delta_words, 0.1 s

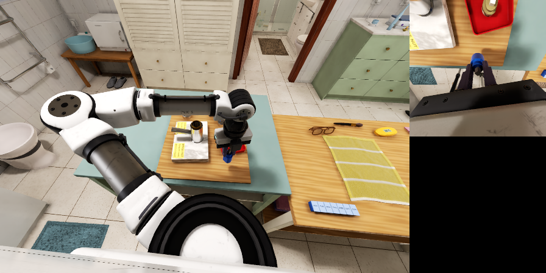R 89 483 297, 0 100 -1, 98 0 17, 22. Camera 619, 0 79 61, 100 0 0

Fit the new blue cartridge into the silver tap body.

R left 17 up 22 away 18 ccw 24 tipleft 1 close 22
